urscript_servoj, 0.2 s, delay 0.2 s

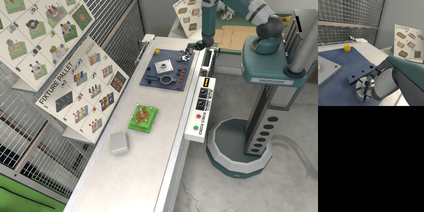R joints 33 62 120 -47 42, 496 -243 46, 44 20 -88, 41 -91 0, 9, tips 15 29 124, 17 61 126, 7 45 62. Torso joints 866. Base. Camera 295 967 1077, 23 -56 -79, -97 -22 -12
servoj([0.5757, 1.0773, 2.0978, -0.8262, 0.7399])
rq_move(232)
set_thumb([0.015, 0.029, 0.124])
set_index([0.017, 0.061, 0.126])
set_middle([0.007, 0.045, 0.062])
set_torso([0.866])
set_base([0.000, 0.000, 0.0000])

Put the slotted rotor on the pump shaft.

servoj([0.5688, 1.0425, 2.0738, -0.7060, 0.5711])
rq_move(255)
set_thumb([0.019, 0.050, 0.117])
set_index([0.019, 0.040, 0.117])
